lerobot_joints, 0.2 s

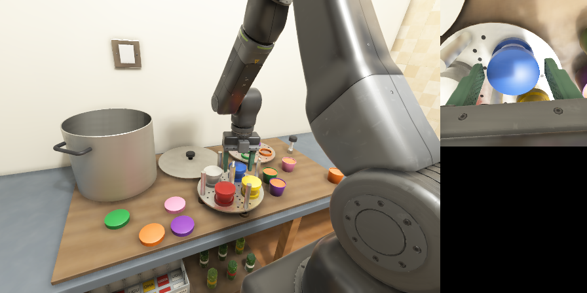R joints 1 46 99 0 34 19, 498 -72 80, 0 0 -100, -34 -94 0, 72. Torso joints 515. Base. Camera 9 272 451, 78 -43 -45, -46 -89 7
{"j1.pos": 0.9, "j2.pos": 46.2, "j3.pos": 99.4, "j4.pos": -0.3, "j5.pos": 34.5, "j6.pos": 19.3, "grip.pos": 66, "t1.pos": 515.4, "forward.pos": 0.0, "left.pos": 0.0, "turn_left.pos": 0.0}

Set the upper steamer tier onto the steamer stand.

{"j1.pos": 1.2, "j2.pos": 42.7, "j3.pos": 98.7, "j4.pos": -0.3, "j5.pos": 38.7, "j6.pos": 19.4, "grip.pos": 66, "t1.pos": 515.5, "forward.pos": 0.0, "left.pos": 0.0, "turn_left.pos": 0.0}
